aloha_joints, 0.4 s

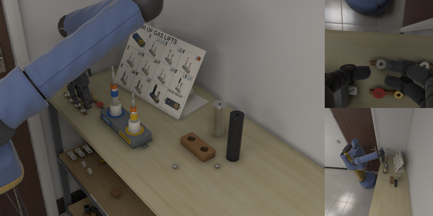R joints 115 7 -113 120 -61 12 115, 543 114 45, -1 0 -100, 5 100 0, 24, tips 0 -25 158, 15 21 160, -15 21 160. Torso joints 552. Base. Camera -178 -1323 1114, 51 64 -57, 78 -62 0
[2.001, 0.119, -1.971, 2.103, -1.063, 0.206, 1.999, 0.16, 0.000, -0.025, 0.158, 0.015, 0.021, 0.160, -0.015, 0.021, 0.160, 0.552, 0.000, 0.000, 0.000]

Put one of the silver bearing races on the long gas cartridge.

[1.979, 0.109, -1.987, 2.097, -1.051, 0.176, 1.998, 0.12, 0.000, -0.022, 0.158, 0.015, 0.021, 0.160, -0.015, 0.021, 0.160, 0.551, 0.000, 0.000, 0.000]
